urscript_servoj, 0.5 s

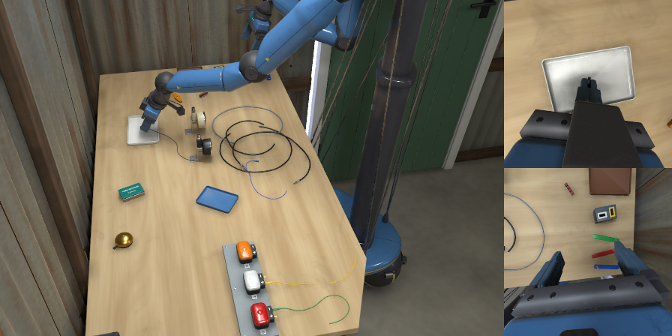R joints -5 -6 130 0 -104 150, 434 -185 195, 34 3 -94, 54 -82 17, 94. L joints 1 32 45 0 -50 5, 708 223 29, 46 0 -89, 8 -100 4, 4. Torso joints 758. Base. Camera -36 1512 1081, 20 -73 -65, -96 -27 1
servoj([-0.0876, -0.1130, 2.2775, -0.0027, -1.8169, 2.6204]) # right
rq_move(0) # right
servoj([0.0121, 0.5612, 0.7828, 0.0015, -0.8675, 0.0813]) # left
rq_move(243) # left
set_torso([0.758])
set_base([0.000, 0.000, 0.0000])

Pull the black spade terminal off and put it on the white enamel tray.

servoj([0.0122, 0.5705, 0.7493, 0.0018, -0.8432, 0.0811]) # left
rq_move(202) # left
set_base([0.000, 0.000, -0.0002])
